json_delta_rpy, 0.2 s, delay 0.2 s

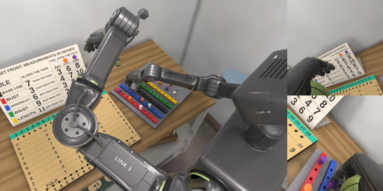R 574 -164 66, 0 -1 -100, 100 -2 0, 1, tips 15 34 124, 17 56 126, 6 45 63, -10 41 57, -22 42 51. L 556 4 430, 0 0 -100, -100 0 0, 96, tips 15 12 123, 21 -106 124, 4 -106 125, -13 -107 122, -28 -104 102. Base. Camera 98 374 988, 35 -48 -81, -74 -67 7

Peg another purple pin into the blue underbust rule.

{"right": {"grip": 0.00}, "left": {"position": {"x": 0.1, "y": -0.3, "z": 0.0}}}
